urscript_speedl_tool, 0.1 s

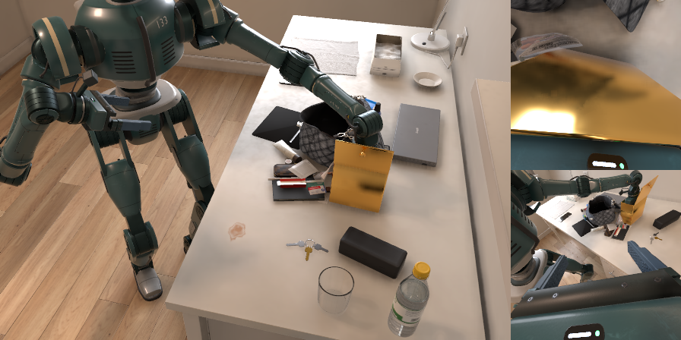R -288 636 926, 73 45 52, 57 0 -82, 110. L 300 940 1010, 5 100 -1, 94 -5 -33, 35. Camera 987, 0 66 75, 100 0 0

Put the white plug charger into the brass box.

speedl(in_tool([0.000, 0.000, 0.000, 0.00, 0.00, 0.00]), a=5) # right
rq_move(0) # right
speedl(in_tool([-0.001, -0.001, 0.009, 0.00, 0.00, 0.00]), a=5) # left
rq_move(133) # left
